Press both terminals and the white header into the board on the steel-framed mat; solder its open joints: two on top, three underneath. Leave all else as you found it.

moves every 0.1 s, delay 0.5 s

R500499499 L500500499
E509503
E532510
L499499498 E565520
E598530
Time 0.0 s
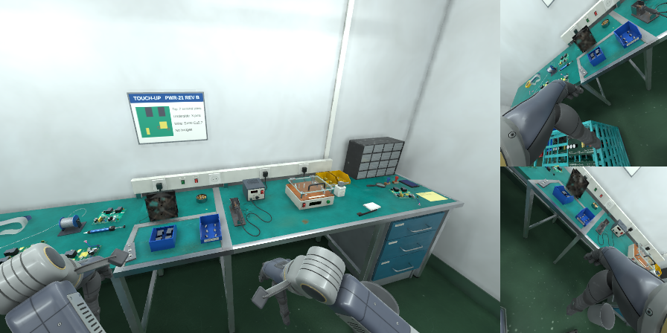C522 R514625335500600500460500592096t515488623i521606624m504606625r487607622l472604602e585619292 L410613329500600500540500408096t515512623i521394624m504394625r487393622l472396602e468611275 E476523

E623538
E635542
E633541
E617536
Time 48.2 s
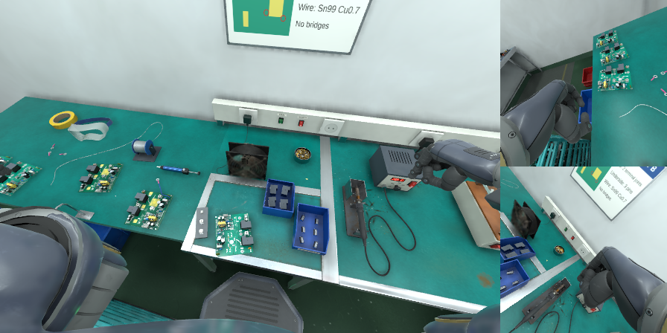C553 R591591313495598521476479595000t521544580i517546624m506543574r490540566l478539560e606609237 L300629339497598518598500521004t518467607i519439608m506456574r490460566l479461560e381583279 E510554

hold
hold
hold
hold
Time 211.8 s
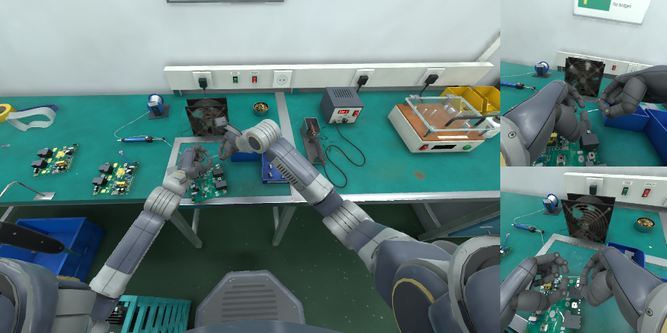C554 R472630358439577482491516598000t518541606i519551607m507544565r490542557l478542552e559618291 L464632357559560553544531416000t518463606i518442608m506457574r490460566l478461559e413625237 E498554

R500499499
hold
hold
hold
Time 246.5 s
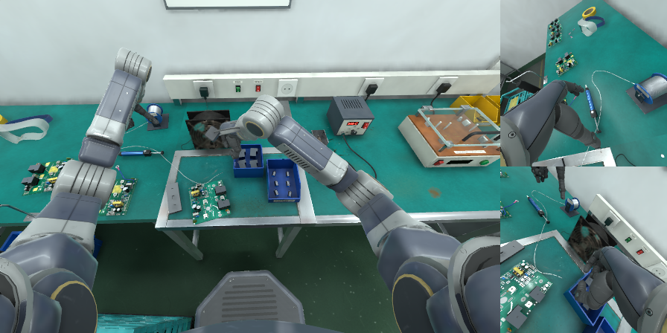C554 R482617349488599493453500588009t517530607i518564608m507544574r490540566l478539559e565604304 L402615380508598515598489517096t515512623i524394624m507394625r490460566l478461559e412588304 E498554

R504499483 B517503500
R504499483 B517503500
R504500483 B516503499
R504500483 B516503499
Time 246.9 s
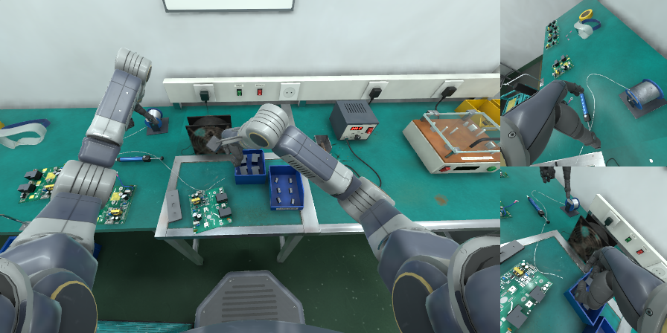C554 R484617343488599493453500588009t517530607i518564608m507544574r490540566l478539559e567606301 L402615380508598516598489517096t515512623i524394624m507394625r490460566l478461559e412588303 E498554

R504499483e504502496 B516503500
R504499484 B516503500
R504500485 B515502500
R503500485 B514502500
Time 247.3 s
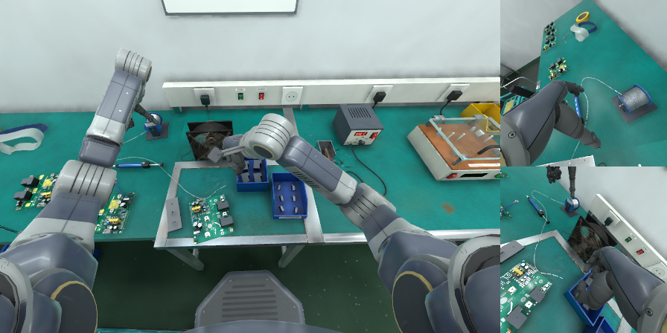C554 R485617335488599493453500588009t517530607i518564608m507544574r490540566l478539559e568609298 L402615380508598515598489517096t515512623i524394624m507394625r490460566l478461559e412588303 E498554

R504499485 B514502500
R504499486 B514503500
R503500487 B513503500
R502500488 B511502500
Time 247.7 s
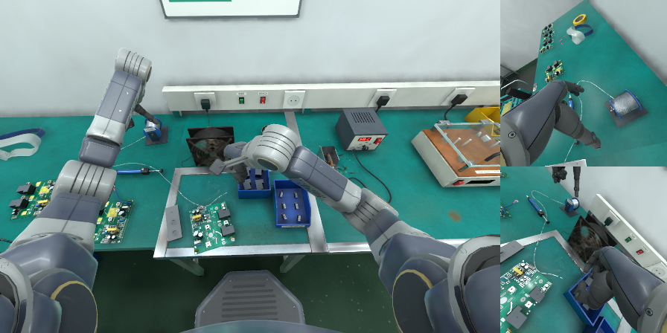C554 R487617328488599493453500588009t517530607i518564608m507544574r490540566l478539559e569611296 L402615380508598515598489517096t515512623i524394624m507394625r490460566l478461559e412588304 E498554

R503499488 B511502500
R503499488 B510502500
R502500490 B509502500
R502500491 B508501500
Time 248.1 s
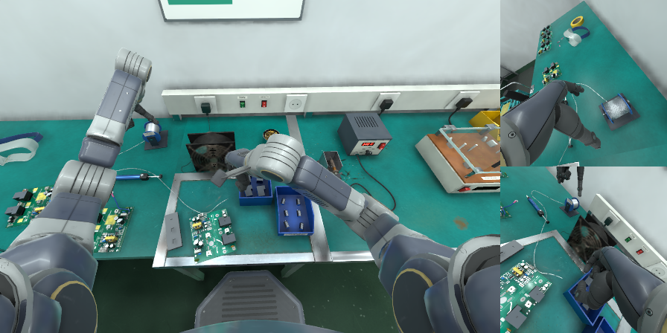C554 R488617323488599493453500588009t517530607i518564608m507544574r490540566l478539559e569612293 L402615380508598516598489517096t515512623i524394624m507394625r490460566l478461559e412588303 E498554

R502499492 B508501500
R502499493 B507501500
R502500494 B505501500
R502500495 B504501500
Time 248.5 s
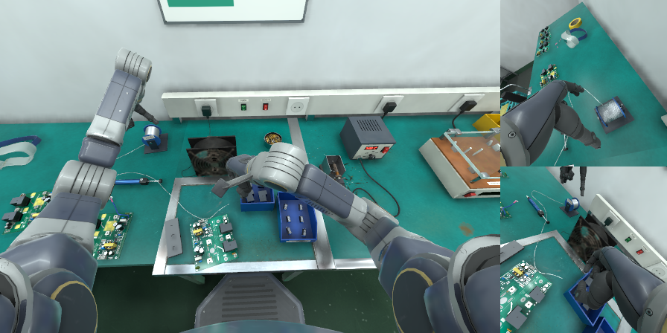C554 R489617318488599493453500588009t517530607i518564608m507544574r490540566l478539559e569614292 L402615380508598515598489517096t515512623i524394624m507394625r490460566l478461559e412588304 E498554

R501499496 B503501500
R501499497 B502500500
hold
hold
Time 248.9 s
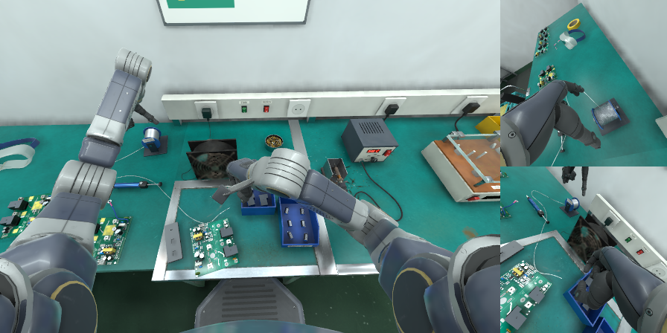C554 R489617315488599493453501588009t517530607i518564608m507544574r490540566l478539559e569615290 L402615380508598515598489517096t515512623i524394624m507394625r490460566l478461559e412588303 E498554

hold
hold
L500506503t500499500i500503501m500502500
L500513508t500491501i500514501m500510500
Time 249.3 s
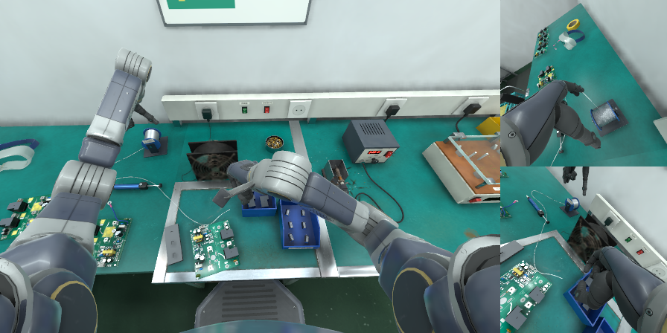C554 R490617314488599493453501588009t517530607i518564608m507544574r490540566l478539559e569615290 L402615380508598515598489517096t515512623i524394624m507394625r490460566l478461559e412588304 E498554

L500517511t500487501i500515501m500512500
L499517511t500487501i500511500m500512500
L499517508t500493501i500501500m500503500
L500516505t501480500i499508501m500510500r500500498l501499499
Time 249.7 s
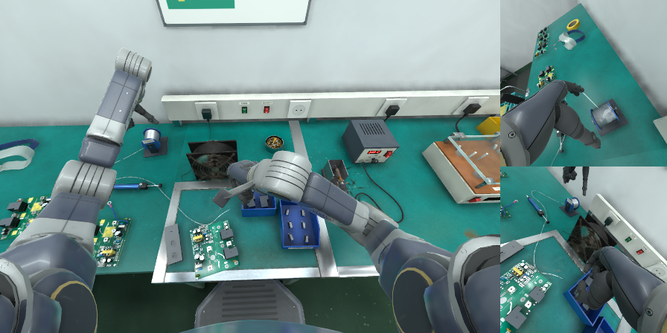C554 R490617315488599493453501588009t517530607i518564608m507544574r490540566l478539559e569615291 L402616380508598516598489517096t515512623i524394624m507394625r490460566l478461559e412588304 E498554

L501515503t500496500i500502500m500502500r500501500l501500500
L501514501t501485499i500509500m500508500r500500498l500500499
L500514499t499508499i500497499m500499500r500500501l500500501
L500513498
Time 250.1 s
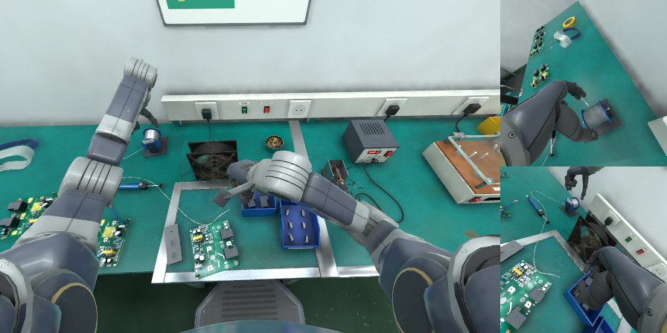C554 R490617314488599493453501588009t517530607i518564608m507544574r490540566l478539559e569615290 L402624385508599515598489517074t515498625i524409625m507407625r490460566l478461559e415588306 E498554

L500511499i500495500
L501510499
L501510499
L500509499
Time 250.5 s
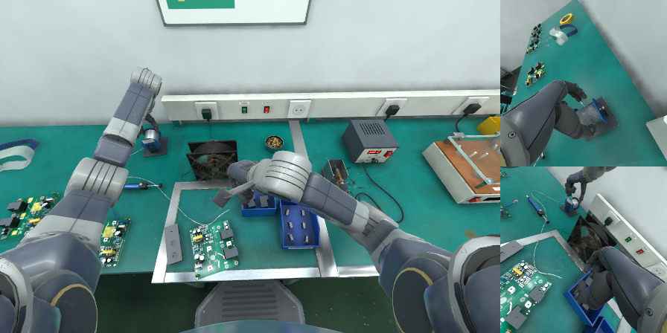C554 R490617314488599493453501588009t517530607i518564608m507544574r490540566l478539559e569615290 L402631386508598515598489517056t516485625i524416626m506414625r490460565l479461559e417590305 E498554

L500505498
L501502498
hold
Lt500494500i500503500m500504500
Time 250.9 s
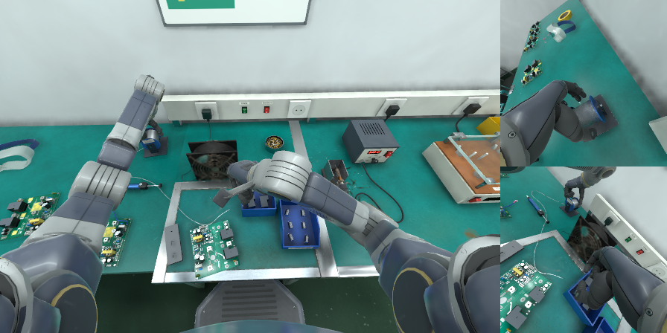C554 R490617314488599493453501588009t517530607i518564608m507544574r490540566l478539559e569615290 L402635386508598515598489517069t515495624i523411626m507411625r490460566l479461559e417591305 E498554

Lt500493500i500504500m500505500
Lt500493500i500504500m500505500
Lt500495500i500504500m500505500
Lt500496500i500504500m500505500
Lt500496500i500504500m500505500
